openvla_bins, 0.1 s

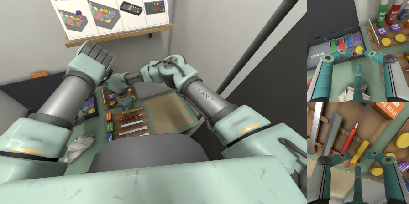R -169 41 705, 0 57 82, -28 -79 55, 41, tips 0 -29 146, 25 14 146, -25 14 146. L -402 51 594, -27 -22 94, 85 -52 12, 39, tips 0 28 147, 24 -14 146, -24 -14 146. Base. Head -5 55. Camera 1478, 0 -57 -82

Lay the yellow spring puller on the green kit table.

128 129 132 128 128 128 80 128 128 128 128 128 128 128 128 128 128 128 128 128 128 128 71 128 128 128 128 128 128 128 128 128 128 128 128 128 128
